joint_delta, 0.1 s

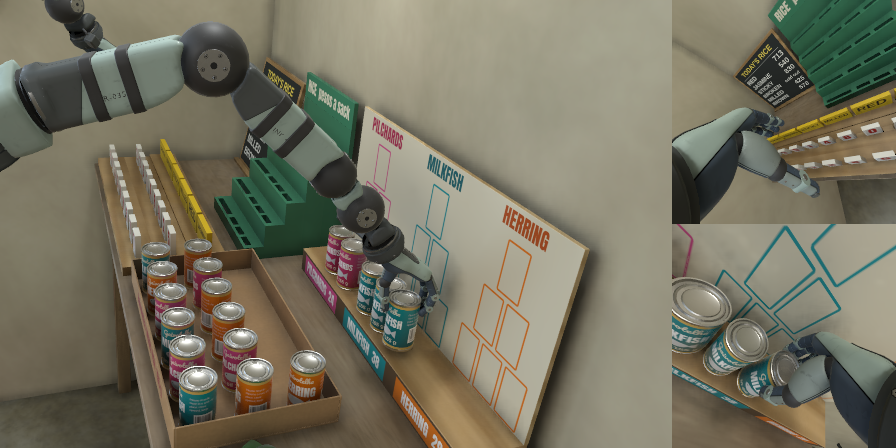R joints 121 35 -21 73 -2 -5 1, 536 -590 132, 0 -1 -100, 77 -63 0, 46, tips 13 12 104, 18 69 105, 3 70 105, -11 65 102. L joints 144 29 42 110 48 -2 -15, 538 176 307, 0 0 -100, -100 0 0, 81, tips 13 10 103, 18 -89 104, 3 -89 105, -11 -90 102. Torso joints 778. Base. Camera -260 -990 669, 75 52 -42, 61 -79 11

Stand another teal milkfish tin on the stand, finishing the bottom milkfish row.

R480503510477499494504485t501523495i500487498m500490498r500499500 L501501500501500500500500 B500500500
